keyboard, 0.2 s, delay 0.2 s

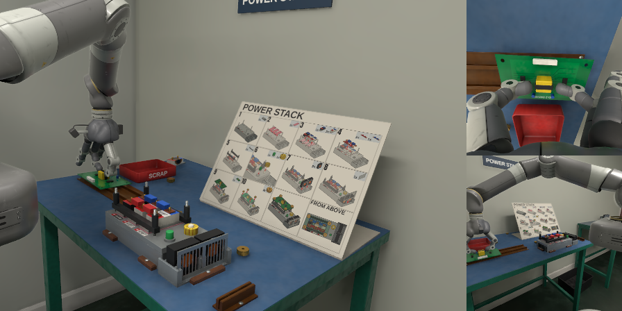R -392 358 1144, 0 100 0, -68 0 73, 42, tips 0 -34 158, 30 122 160, 0 31 160, -30 125 157. Base. Camera 391, 1 24 97, 100 -6 0

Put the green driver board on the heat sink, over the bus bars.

> f1
